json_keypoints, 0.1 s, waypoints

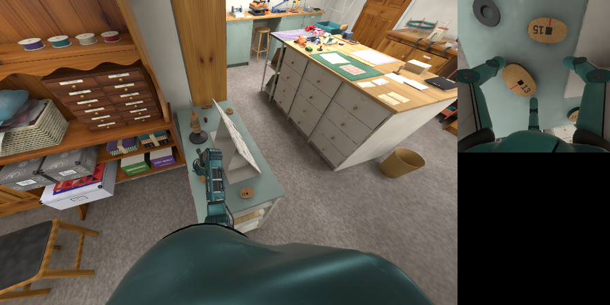R 521 -105 810, 9 -18 -98, -56 -82 10, 108, tips 0 -62 153, 54 31 152, -54 31 152. Base. Head -24 52. Camera 99 -31 1541, 56 -25 -79, -41 -91 0
{"arm": {"points": [509.5, -82.9, 927.0, 556.1, -52.2, 803.0, 485.0, -157.8, 816.2], "thumb": [0.0, -62.3, 152.6], "index": [54.0, 31.2, 152.0], "middle": [-53.9, 31.1, 152.4]}, "base": [0.0, 0.0, 0.000], "head": [-0.421, 0.910]}

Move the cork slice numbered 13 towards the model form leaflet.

{"arm": {"points": [509.2, -84.7, 920.8, 557.6, -55.3, 797.2, 485.5, -160.0, 810.1], "thumb": [0.0, -62.5, 152.6], "index": [54.4, 31.2, 152.0], "middle": [-53.9, 30.9, 152.2]}, "base": [-0.2, 0.0, 0.000], "head": [-0.418, 0.910]}
